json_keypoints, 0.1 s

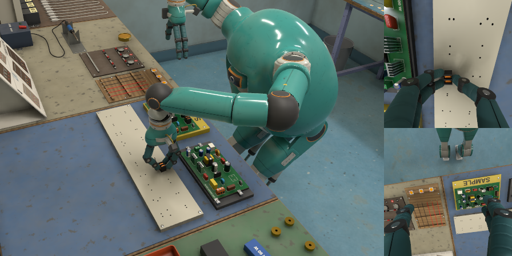R 362 -86 207, 0 0 -100, 0 100 0, 126, tips 0 -75 146, 12 74 147, -12 74 147. L 529 290 32, -4 0 -100, 99 10 -4, 13, tips 0 16 146, 12 -15 147, -12 -14 147. Base. Camera 802 1104 834, -32 -72 -61, -93 37 5
{"right": {"points": [361.7, -86.2, 326.8, 361.6, -159.2, 206.7, 361.7, -13.1, 206.8], "thumb": [0.0, -74.9, 145.6], "index": [11.5, 73.6, 146.7], "middle": [-11.5, 73.6, 146.7]}, "left": {"points": [534.1, 289.9, 152.1, 546.0, 291.2, 31.5, 513.0, 287.9, 32.8], "thumb": [0.0, 15.9, 146.2], "index": [11.5, -15.3, 147.0], "middle": [-11.5, -13.6, 147.1]}, "base": [0.0, 0.0, 0.000]}

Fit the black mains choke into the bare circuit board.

{"right": {"points": [361.8, -86.1, 326.7, 361.7, -159.1, 206.7, 361.8, -13.0, 206.7]}, "left": {"points": [534.3, 290.2, 151.7, 539.4, 290.7, 31.4, 519.5, 288.7, 32.2], "thumb": [0.0, 11.5, 144.6], "index": [11.5, -12.7, 146.1], "middle": [-11.5, -9.2, 145.6]}, "base": [0.1, 0.1, 0.000]}
